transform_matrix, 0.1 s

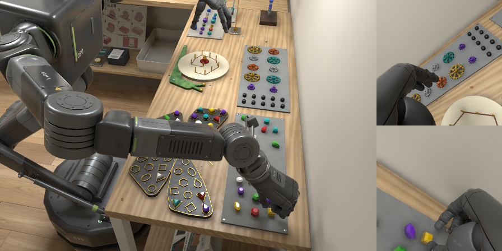R 697 -344 824, 0 0 -100, 100 -7 0, 10, tips 15 29 124, 15 65 125, 7 44 75, -10 40 66, -22 39 59. L 448 231 961, 0 0 -100, -100 0 0, 96, tips 15 12 123, 21 -106 124, 4 -106 125, -13 -107 122, -28 -104 102. Base. Camera 583 -776 1467, -15 71 -69, 98 20 0
right matrix: 0.065 0.998 0.002 0.697 0.998 -0.065 0.000 -0.344 0.001 0.002 -1.000 0.824; gripper: 0.010; thumb: 0.015 0.029 0.124; index: 0.015 0.065 0.125; middle: 0.007 0.044 0.075; ring: -0.010 0.040 0.066; little: -0.022 0.039 0.059
left matrix: 0.001 -1.000 -0.002 0.448 -1.000 -0.001 0.000 0.231 0.000 0.002 -1.000 0.961; gripper: 0.096; thumb: 0.015 0.012 0.123; index: 0.021 -0.106 0.124; middle: 0.004 -0.106 0.125; ring: -0.013 -0.107 0.122; little: -0.028 -0.104 0.102
base: 0.000 0.000 0.000

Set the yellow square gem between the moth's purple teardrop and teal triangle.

right matrix: 0.066 0.998 0.000 0.697 0.998 -0.066 0.000 -0.344 0.000 0.000 -1.000 0.802; thumb: 0.015 0.030 0.124; index: 0.015 0.064 0.125; little: -0.021 0.039 0.059
left matrix: 0.001 -1.000 -0.002 0.449 -1.000 -0.001 -0.001 0.230 0.001 0.002 -1.000 0.961
